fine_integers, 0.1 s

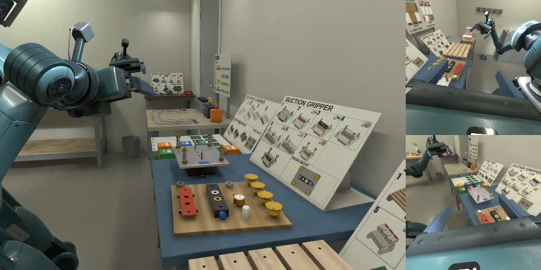R 331 -350 319, 61 75 -25, 79 -56 24, 110. L 430 84 353, -15 -96 -22, -97 18 -15, 110. Base. Camera 230 -913 386, 44 86 -26, 89 -45 1
33101,-35041,31876,-18739,-11956,-16268,11000,43044,8448,35264,11454,-15602,10947,11000,0,0,0

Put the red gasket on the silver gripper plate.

33436,-34916,31776,-18765,-11955,-16215,11000,43407,8566,35072,11463,-15560,10924,11000,3444,1374,0
